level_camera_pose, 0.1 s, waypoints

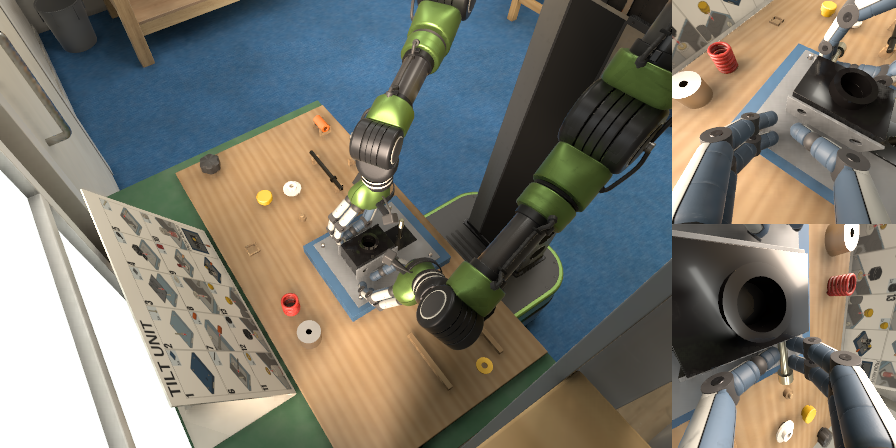R -18 820 520, -51 80 -32, -68 -60 -43, 5, tips 0 -12 145, 12 10 146, -12 10 146. L 39 825 414, -62 70 34, 50 2 87, 12, tips 0 16 145, 12 -15 147, -12 -12 146. Base. Camera 886, -3 83 56, 100 4 0
R495705380449580468432440457005t500500500i500500500m500500500 L510706353438570534550502587012t500500500i500500500m500500500 B500500500

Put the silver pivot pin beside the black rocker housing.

R496705379450580468432440457000t500508497i500491496m500493497 L510708354438571535550501587018m500488505
